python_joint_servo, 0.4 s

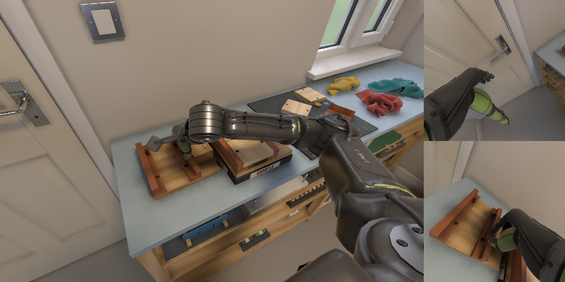R joints 69 44 -68 123 42 -89 67, 480 -141 96, 6 -1 -100, 100 4 6, 0, tips 15 36 124, 16 57 125, 7 44 68, -10 41 61, -21 40 55. L joints 109 65 -72 102 83 -93 35, 479 330 317, 0 -1 -100, -100 0 0, 96, tips 15 12 123, 21 -106 124, 4 -106 125, -13 -107 122, -28 -104 102. Torso joints 341. Base. Camera 96 -36 514, 65 -33 -69, -45 -89 0
right.servo_j([1.196, 0.776, -1.184, 2.142, 0.735, -1.561, 1.172])
right.gripper.move(0.000)
right.move_thumb(0.015, 0.036, 0.124)
right.move_index(0.016, 0.057, 0.125)
right.move_middle(0.007, 0.044, 0.068)
right.move_ring(-0.010, 0.041, 0.061)
right.move_little(-0.021, 0.040, 0.055)
left.servo_j([1.906, 1.136, -1.265, 1.775, 1.454, -1.617, 0.617])
left.gripper.move(0.096)
left.move_thumb(0.015, 0.012, 0.123)
left.move_index(0.021, -0.106, 0.124)
left.move_middle(0.004, -0.106, 0.125)
left.move_ring(-0.013, -0.107, 0.122)
left.move_little(-0.028, -0.104, 0.102)
torso.move(0.341)
base.move(0.000, 0.000, 0.000)

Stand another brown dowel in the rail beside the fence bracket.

right.servo_j([1.177, 0.774, -1.197, 2.140, 0.701, -1.549, 1.178])
right.move_thumb(0.015, 0.040, 0.123)
right.move_index(0.016, 0.054, 0.124)
right.move_middle(0.006, 0.044, 0.068)
left.move_thumb(0.015, 0.011, 0.123)
